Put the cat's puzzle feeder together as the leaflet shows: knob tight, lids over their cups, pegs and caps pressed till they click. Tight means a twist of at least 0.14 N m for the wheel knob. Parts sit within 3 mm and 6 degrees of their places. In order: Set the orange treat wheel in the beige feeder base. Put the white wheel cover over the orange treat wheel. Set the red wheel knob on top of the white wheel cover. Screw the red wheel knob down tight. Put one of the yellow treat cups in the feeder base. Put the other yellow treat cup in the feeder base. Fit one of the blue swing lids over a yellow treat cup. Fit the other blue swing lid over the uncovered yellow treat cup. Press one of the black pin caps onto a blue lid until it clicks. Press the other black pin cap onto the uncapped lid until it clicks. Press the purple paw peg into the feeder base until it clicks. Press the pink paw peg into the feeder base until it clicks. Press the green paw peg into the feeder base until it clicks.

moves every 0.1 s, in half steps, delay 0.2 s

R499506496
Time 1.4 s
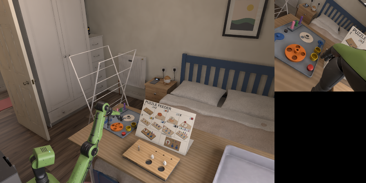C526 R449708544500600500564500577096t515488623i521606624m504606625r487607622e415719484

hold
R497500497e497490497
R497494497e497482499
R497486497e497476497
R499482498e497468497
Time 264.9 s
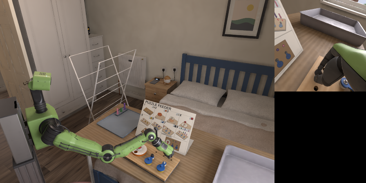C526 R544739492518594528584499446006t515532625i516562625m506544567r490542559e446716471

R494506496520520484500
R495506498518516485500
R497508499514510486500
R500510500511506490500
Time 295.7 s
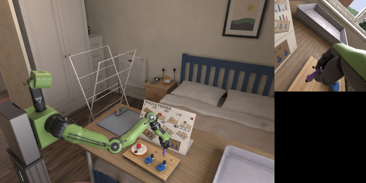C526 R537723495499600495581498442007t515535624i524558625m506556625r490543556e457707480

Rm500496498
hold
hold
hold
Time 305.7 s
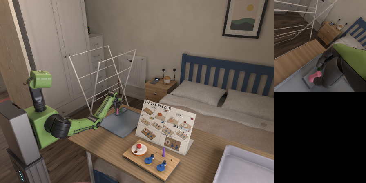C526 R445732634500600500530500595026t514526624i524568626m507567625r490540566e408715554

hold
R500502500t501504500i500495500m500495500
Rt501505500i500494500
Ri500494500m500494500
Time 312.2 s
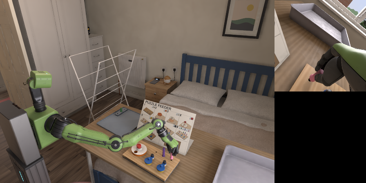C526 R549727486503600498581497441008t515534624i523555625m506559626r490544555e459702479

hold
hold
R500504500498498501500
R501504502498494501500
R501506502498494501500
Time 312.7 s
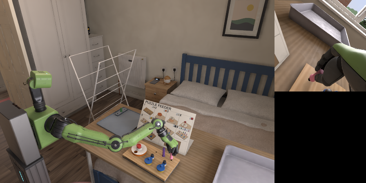C526 R548727486503600498581497441008t515534624i523555625m506559626r490544555e459702479

R501508502498496501500
R500514500
R498514501t501507498i500498499m500493497
R498510501
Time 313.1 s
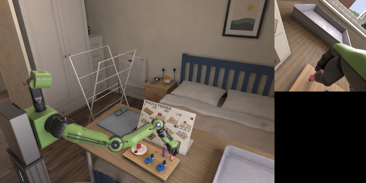C526 R549728486502600496583496444008t515534624i523555625m506559626r490544555e459702480

hold
hold
R500508500t501513495i499495498m499491495r500499501
R500512500t502522492i498491497m499487494
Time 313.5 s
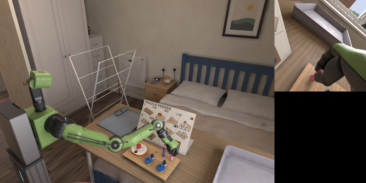C526 R549729486502600496583496444008t515534624i523555625m507558626r490544555e458703480

R498518501t502527488i497489495m499484491
R498522501500502500500t503530487i497488495m498483491
R500526500t503531485i497488494m497482490
R500528500
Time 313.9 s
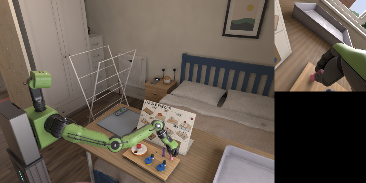C526 R548731486503600496583496444006t515535624i523553624m509558625r490543556e458704480

R499530498t503527488m503481490
R500532500499502503500t502526488m500480490
hold
hold
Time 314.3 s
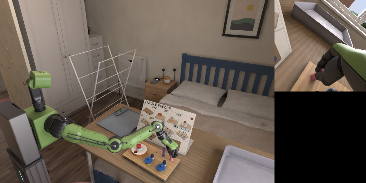C526 R548732486504600496582495443003t516538623i522552624m505560625r490543556e458705479

hold
R502520499499500504500t502526488i499491496m496480490
R502514499499498504500t501520492i499493497m497485493
Rt500507498i500498499m499495498
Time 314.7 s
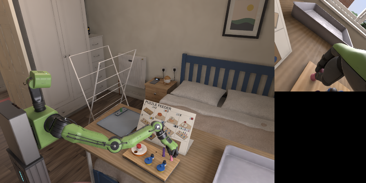C526 R548733487504600496582495443003t516538623i522552623m509560626r490543556e458705479

R502514499t500499500i499501500m501500500
Rt500498500i500502500m501502500
Rt500497500i500504500m501503500
Rt500496500i500505501m501504500
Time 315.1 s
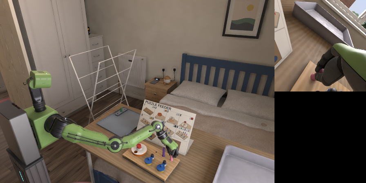C526 R548733487502600496582496444006t516536623i522552623m509562626r490543556e458705480

Rt499491501i500513502m499506500r500498504
Rt499491501i501514502m498504500r500499505
Rt500494501i501510501m497502499r500499505
R501502502t500498500i501503500m498500499r500499506
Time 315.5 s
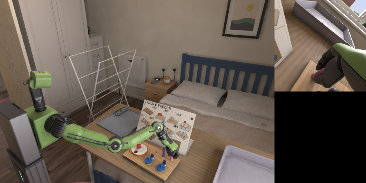C526 R549734486502600496582496443020t515529624i522562625m509567626r490541558e458705480

R499500503
R498488501500498500500
R498474501
R495450504500496500500r500500501
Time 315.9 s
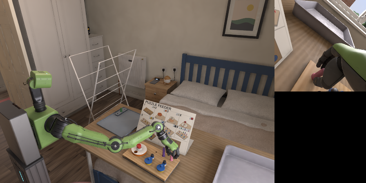C526 R549734487502600496583496444027t515526624i523568625m506568625r490540565e458705480

R489434512498492501500i500501500
R478442529496484501500t500505500i500498500m500498500r500500499
R466462548493478505500t500500501i500499500m500499500r500500501
R456474567489474506500t500506499i500497499m500497499r500500499
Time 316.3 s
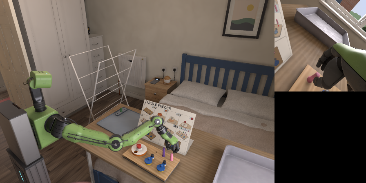C526 R547722489502600495585496448027t515526624i523568625m506568625r490540566e459702480

R447478578489470504500t500498500i500501500m500501500r500500501
R440480583492470503500
R440480583495470504500
R440480583497470503500
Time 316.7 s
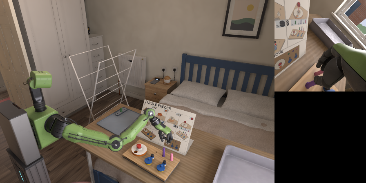C526 R537715504501599488594495467023t515529624i523567625m506567625r490540566e458705483

R441480585498468501500
R443480584500468500500
R443478584503470501500
R443478584503470501500
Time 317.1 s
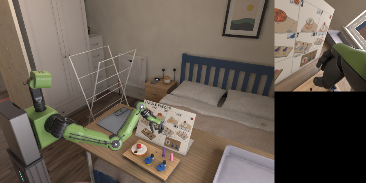C526 R524710522504599486599495491026t515527624i523568625m506568625r490540566e455710491

R443480584503468501500
R444480586504468501500
R444482586505468502500
R446488581501466502500
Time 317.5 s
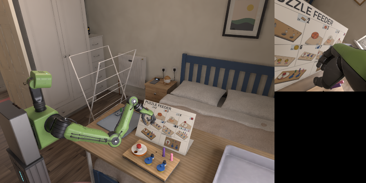C526 R511705541507599489599495515026t515527624i523568625m506568625r490540566e452713502

R449494578500466500500
R447502578503468501500
R445510583503470503500
R444518586503470503500
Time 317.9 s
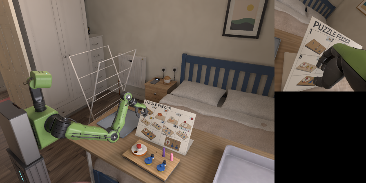C526 R499702558509599492592495539026t515527624i523568625m506568625r490540566e448714515

R444526586503468501500
R445532585501466502500
R447536585501466502500
R448536586500466500500
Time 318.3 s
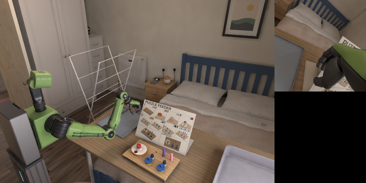C526 R487706577509600496580495560026t515527624i523568625m506568625r490540566e439718526

R449536588500466500500
R451532590501468502500
R452528591501472502500
R454526593501472502500
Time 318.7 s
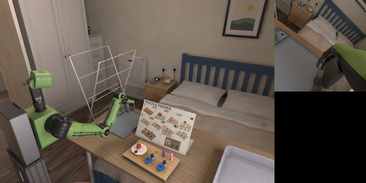C526 R475714596509600497562497578026t515527624i523568625m506568625r490540566e429720536

R455524595501474502500
R456522596499474503500
R456520596498474501500
R456520596499474498500
